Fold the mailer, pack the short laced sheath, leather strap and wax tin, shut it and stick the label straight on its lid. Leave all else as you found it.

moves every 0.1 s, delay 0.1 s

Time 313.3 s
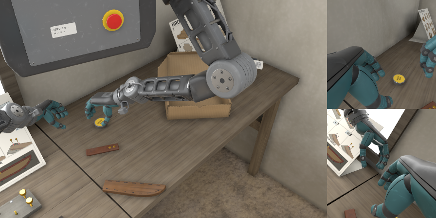C541 R442696465467594504415468541042t515518624i521576625m504575625r487576622e545613414 L413700468554582519511516402044t515483624i521423626m504424626r488424621e369623358

R478482492496517516500
R484485492494519514500
R490489491493521512500
R496493490492522509500e503501505
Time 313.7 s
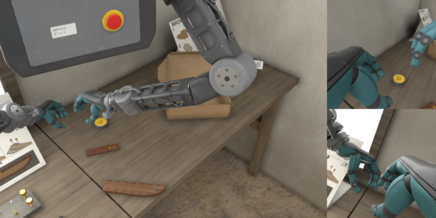C541 R433688462448585510438455564042t515518624i521576625m504575625r487576622e547614416 L413700468554582519511516402044t515483624i521423626m504424626r488424621e369623358

R503498487491523506500e503501506
R510504485490523502500e504502507
R517509481489522499500e504501506
R523512478488521496500e504500505
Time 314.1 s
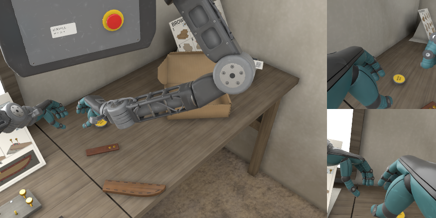C541 R435688456447583516467463587042t515518624i521576625m504575625r487576622e548615418 L413700467554582519511516402044t515483624i521423626m504424626r488424621e369623358

R528515474488520493500e504500505
R532516471489518490500e503501504
R534516468490516488500e503500504
R536514467490514486500e503500504
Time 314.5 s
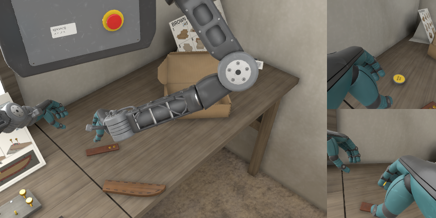C541 R448695444461591514491481598042t515518624i521576625m504575625r487576622e550615421 L413700468554582519511516402044t515483624i521423626m504424626r488424621e369623358

R537512468491512486500e503500503
R536510469492509486500e503500503
R534506472493508486500e502500503
R531504476494506487500e502500502
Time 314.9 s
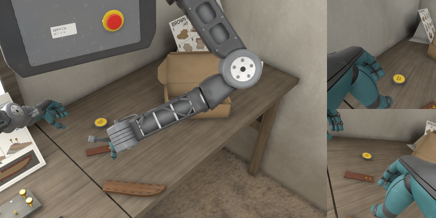C541 R465700430482598507506494600042t515518624i521576625m504575625r487576622e552615422 L413700467554582519511516402044t515483624i521423626m504424626r488424621e369623358

R526502479495504489500e501500501
R521501483497503491500e500500501
R515500488498502493500e500500501
R509500494498502496500
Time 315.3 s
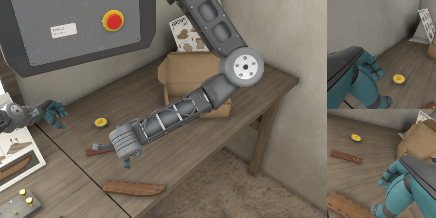C541 R477701421497600501512499599042t515518624i521576625m504575625r487576622e553615423 L413700467554582519511516402044t515483624i521423626m504424626r488424621e369623358

R503500498499501498500
hold
hold
R500500500
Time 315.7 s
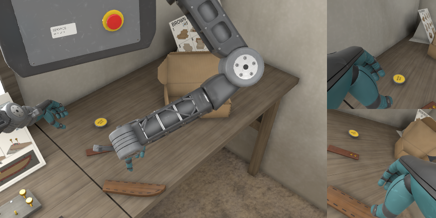C541 R478701420500600500513500599042t515518624i521576625m504575625r487576622e553614423 L413700467554582519511516402044t515483624i521423626m504424626r488424621e369623358

hold
hold
hold
R501499500
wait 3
R500517500t500490500i500509500m500510500r500510500
R500534501t500482500i500517500m500518500r500517500
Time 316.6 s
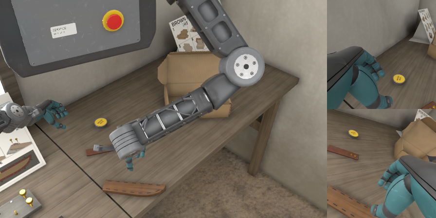C541 R478701420500600500513500599042t515518624i521576625m504575625r487576622e553614423 L413700467554582519511516402044t515483624i521423626m504424626r488424621e369623358

R499540501
R500537500
R500523500
hold
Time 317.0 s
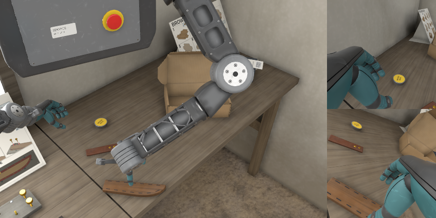C541 R478717420500600500513500599076t515501624i521592626m504592625r487592622e546619423 L413700467554582519511516402044t515483624i521423626m504424626r488424621e369623358

hold
hold
R498517500
R495534500e479515503
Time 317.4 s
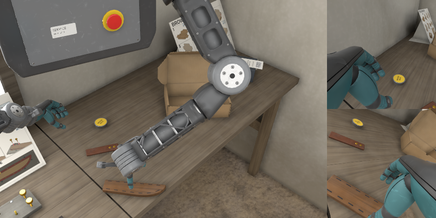C541 R478719420500600500513500599077t515500624i521592626m504593625r487593622e546620423 L413700467554582519511516402044t515483624i521423626m504424626r488424621e369623358

R494537501
R496531500
R499523499
R499516500
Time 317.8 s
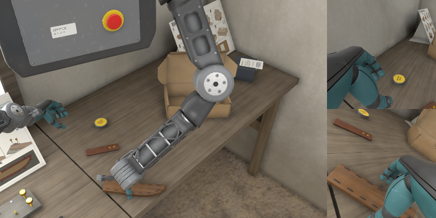C541 R476734420500600500513500599077t515500624i521592626m504593625r487593622e536626424 L413700467554582519511516402044t515483624i521423626m504424626r488424621e369623358

R500508500
hold
hold
R500501501t500506500i500495500m500495500r500496500
hold
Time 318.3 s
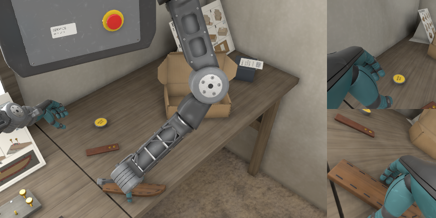C541 R476737420500600500513500599078t515500624i521592626m504593625r487593622e533628424 L413700467554582519511516402044t515483624i521423626m504424626r488424621e369623358

Rt500506500i500496500m500495500r500495500
R500500499t500505500i500495500m500495500r500495500
Rt500505500m500495500r500495500
Rt500505500i500495500m500495500r500495500
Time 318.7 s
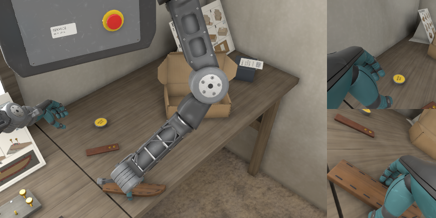C541 R476737420500600500513500599065t515507624i521587625m504588625r487587622e533628424 L413700468554582519511516402044t515483624i521423626m504424626r488424621e369623358

Rt500505500i500495500m500495500r500495500
Rt500504500i500495500m500495500r500495500
Rt500504500i500495500m500495500r500495500
Rt500504500i500495500m500495500r500495500
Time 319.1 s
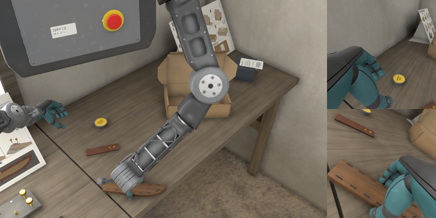C541 R476737420500600500513500599054t515513624i521582625m504582625r487581622e533628424 L413700468554582519511516402044t515483624i521423626m504424626r488424621e369623358

Rt500499500i500495500m500495500r500498500
Ri500495500m500500501r500501500
Ri500495500m500501500r500501500
Rt500501500i500499500m500499500r500499500
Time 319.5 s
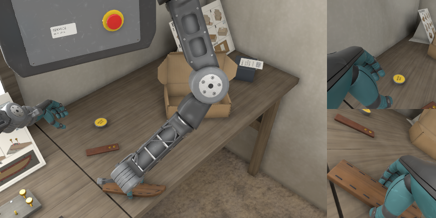C541 R476737420500600500513500599050t515512624i521577626m504578626r487578622e533628424 L413700468554582519511516402044t515483624i521423626m504424626r488424621e369623358

Rt501510499i500496499m500497499
Rt501518498i500492499m500495499r500497499
Rt501522497i499489498m500494499r500497499
Rt501520497i499488498
R500496500t501521497i499487498m500492499
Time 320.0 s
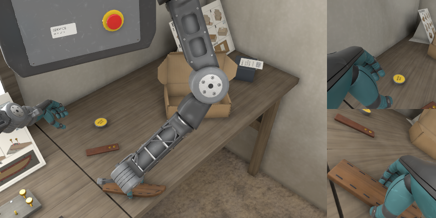C541 R476737420500600500513500599047t515515624i521577625m504577625r487577621e533628424 L413700468554582519511516402044t515483624i521423626m504424626r488424621e369623358

R500487500i500487498
R500474500
R500462500
R500456500
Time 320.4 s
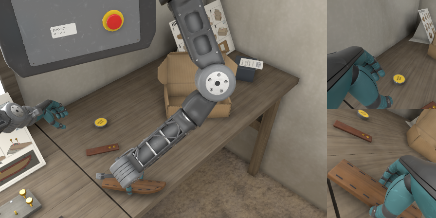C541 R476729420500600500512500599047t516515625i521576625m504576626r487577621e537625424 L413700467554582519511516402044t515483624i521423626m504424626r488424621e369623358

R500454500e523485501
R500464500
R500483500
hold
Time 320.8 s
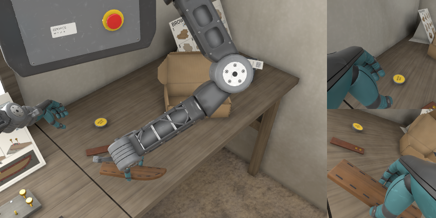C541 R476712420500600500513500599047t516515625i521576625m504576626r487577621e547619424 L413700468554582519511516402044t515483624i521423626m504424626r488424621e369623358

Rt500521496m501493498
hold
R506495510501499500500
R517485530502497500500
R527478545502496500500
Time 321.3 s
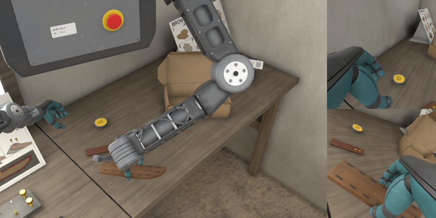C541 R477711422500600500512500599046t515515625i521576625m504576625r487577621e548618424 L413700467554582519511516402044t515483624i521423626m504424626r488424621e369623358

R530478550502496500500
R529480549503496500500
R529482550503496500500e530479542
R529485551503496500500
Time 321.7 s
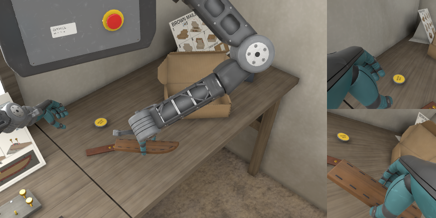C541 R489702442500600504506496600046t515515625i521576625m504576625r487577621e564610439 L413700467554582519511516402044t515483624i521423626m504424626r488424621e369623358

R530489553504496500500
R530491551503495500500
R531493552503495500500
R531496553503496500500
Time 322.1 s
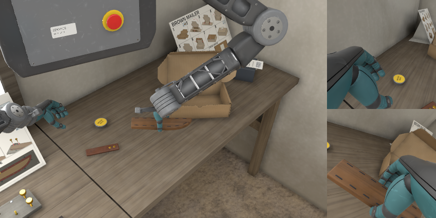C541 R502697465499600508499492600047t515515625i521576625m504576625r487577621e575599458 L413700467554582519511516402044t515483624i521423626m504424626r488424621e369623358

R530499552503497500500
R530502552503497500500
R531505553
R531507552
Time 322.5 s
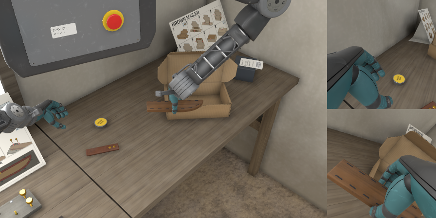C541 R516696488499599512493488599046t515515625i521576625m504576625r487577621e578586476 L413700467554582519511516402044t515483624i521423626m504424626r488424621e369623358

R530510552
R530513551
R530515551
R529517550t499521496m500493498r501498500
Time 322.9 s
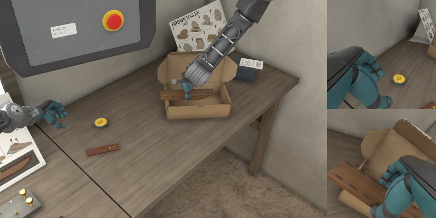C541 R529701511498599512493488599046t515515625i521576625m504576625r487577621e578578485 L413700467554582519511516402044t515483624i521423626m504424626r488424621e369623358

R528519550
R522516538
R511507517
hold
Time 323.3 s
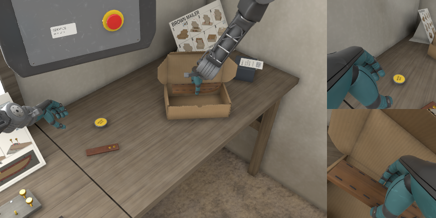C541 R541709531498599512493488599047t514515625i521576625m504576625r488577621e577581486 L413700468554582519511516402044t515483624i521423626m504424626r488424621e369623358

hold
hold
R498518507
R497535513e491539485
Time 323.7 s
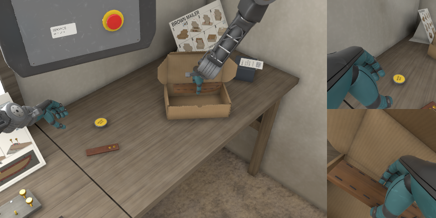C541 R541709531499599512493488599047t514515625i521576625m504576625r488577622e577581486 L413700467554582519511516402044t515483624i521423626m504424626r488424621e369623358

R496540512500499500500
R498537511
R499534507t501521496r500498500
R499530504
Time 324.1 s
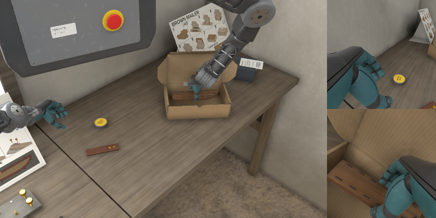C541 R540725537499599512492488599047t514515625i521576625m504576625r488577622e571599479 L413700468554582519511516402044t515483624i521423626m504424626r488424621e369623358

R500523502
R501516501t501516498i500491499m500495499
R501508500t500506500i500497500m500498500r500499500
Rt500499500i500501500m500501500r500501500
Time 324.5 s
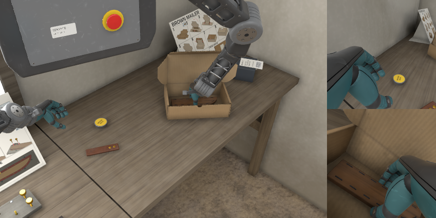C541 R540735538499599512492488599047t514514624i521575625m504576625r488577622e565610476 L413700467554582519511516402044t515483624i521423626m504424626r488424621e369623358

Rt499497500i500503500m500503500r500504500
Rt499495500i500505500m500505500r500506500
Rt500492500i500509500m500509500r500508500
Rm500507500
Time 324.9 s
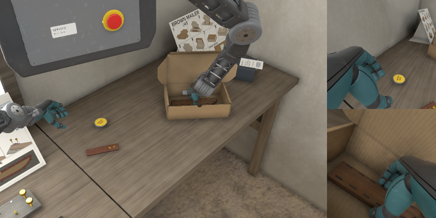C541 R540735538499599512492488599052t515513624i521579626m504580626r488581622e565610476 L413700468554582519511516402044t515483624i521423626m504424626r488424621e369623358

Rt500491500i500504500m500503500
hold
R499503496t499491500i500499500
hold
Rt499491500
hold
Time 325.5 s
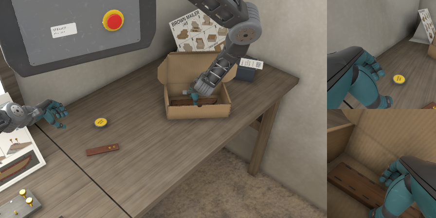C541 R540735539499599512492488599062t515509625i521585626m504585626r488586622e565610476 L413700468554582519511516402044t515483624i521423626m504424626r488424621e369623358

Rt499491500
Rt499491499
R500501495
R500487495
R500470497
R501460498t501505501e521461514
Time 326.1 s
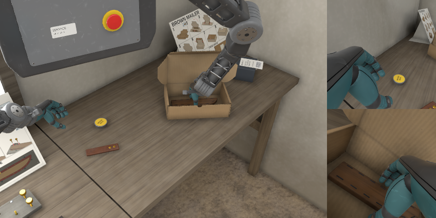C541 R540733537499599512492488599069t514501624i521585626m504585626r488586622e567607476 L413700467554582519511516402044t515483624i521423626m504424626r488424621e369623358

R501459493t501507501
R501458485
R501460483t500504500
R500475489
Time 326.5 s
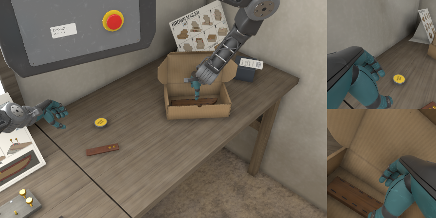C541 R541715534499599512492488599064t515506625i521585626m504585626r488586622e575589483 L413700467554582519511516402044t515483624i521423626m504424626r488424621e369623358

hold
R499500498
hold
hold
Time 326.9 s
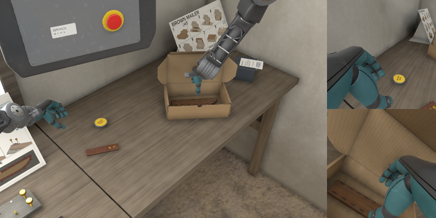C541 R540709532499599512492488599062t515508625i521585626m504585626r488586622e577582486 L413700467554582519511516402044t515483624i521423626m504424626r488424621e369623358

hold
Rt500499500i499501500m500499499
Rt500495500i498506500m500488496r500493499
Rt500488500i496513500m501470481r500473489
Rt500483499i495517498m502465464r502456466
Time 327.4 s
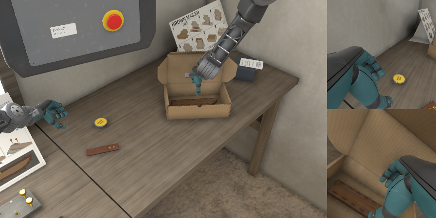C541 R541709532499599512492488599063t515505625i520589626m504577622r488581621e577582486 L413700467554582519511516402044t515483624i521423626m504424626r488424621e369623358

Rt500485498i496513497m502474461r502465451
Ri498507498m501489474r502484459
hold
Rm500498493
